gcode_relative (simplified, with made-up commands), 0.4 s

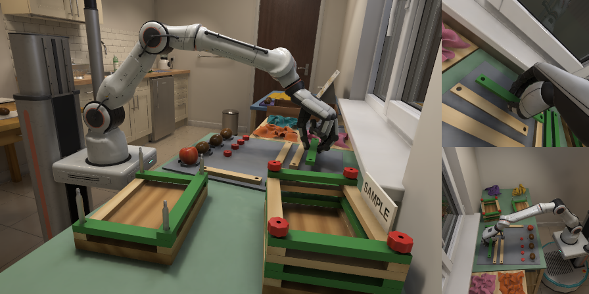R 830 11 65, 0 -1 -100, 99 -16 1, 20, tips 21 47 176, 33 88 178, 10 88 178, -14 58 85, -30 58 76. Base. Camera 689 -908 347, -18 93 -32, 98 20 4

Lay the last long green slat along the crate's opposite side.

G91 G1 X-62.0 Y-59.0 Z37.4 A0.3 B0.0 C1.3 S4.6
M100 (ring) -0.8 0.7 -3.0
M100 (little) -1.0 1.5 -4.1
